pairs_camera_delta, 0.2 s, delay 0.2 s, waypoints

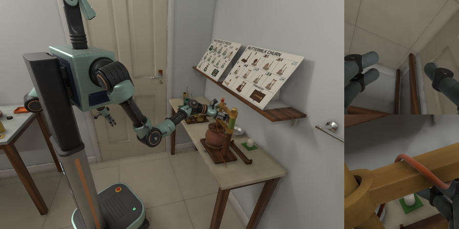R 344 -8 1038, 98 15 15, 2 64 -77, 97, tips 0 -91 137, 12 23 147, -12 23 147. L -465 60 1316, 27 71 66, -64 -38 67, 54, tips 0 36 146, 12 -35 146, -12 -35 147. Base. Camera 758, 3 -88 -48

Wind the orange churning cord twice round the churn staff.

R: position x=+0 y=+0 z=+0 rotation rx=-0.3 ry=-0.4 rz=-0.6 grip=-24 thumb thumb_x=+0 thumb_y=+1 thumb_z=+0 index index_x=+0 index_y=-26 index_z=-10 middle middle_x=+0 middle_y=-26 middle_z=-10 | L: position x=+0 y=+0 z=+0 rotation rx=+0.3 ry=+0.4 rz=+0.2 thumb thumb_x=+0 thumb_y=-1 thumb_z=-1 index index_x=+0 index_y=+0 index_z=+0 middle middle_x=+0 middle_y=+0 middle_z=+0 | base forward=+0 left=+0 turn_left=+0.0
